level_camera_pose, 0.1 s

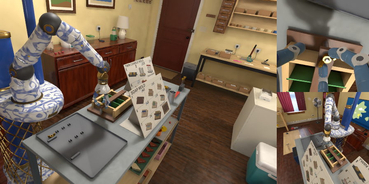R -154 604 917, 1 100 1, -71 0 71, 41, tips 0 -44 147, 18 9 147, -18 11 147. Base. Camera 1549, 6 47 88, 99 -13 0
R461651479501600501429500571041t500500500i500500500m500500500 B500500500

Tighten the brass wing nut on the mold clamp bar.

R460651479501600501470500595041t500499500i499505501m501498500
